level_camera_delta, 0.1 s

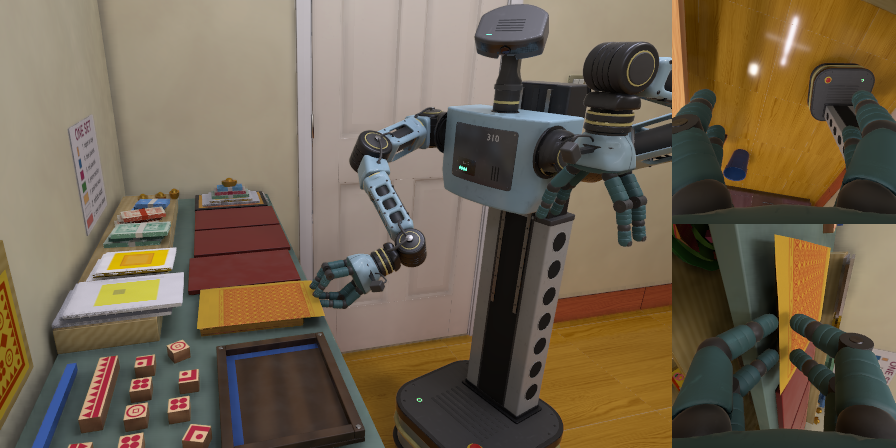R -28 491 912, -89 41 -20, -40 -91 -9, 9, tips 19 -13 131, 19 13 131, -19 13 131, -19 -13 131. L 384 237 678, 0 100 0, -53 0 85, 112, tips 19 66 131, 19 -66 131, -19 -66 131, -19 66 131. Base. Camera 472, 0 34 94, 100 -1 0

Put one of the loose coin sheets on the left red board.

R499496500500500500492t500504500i500495500m500495500r500505500 L500500500 B500500500
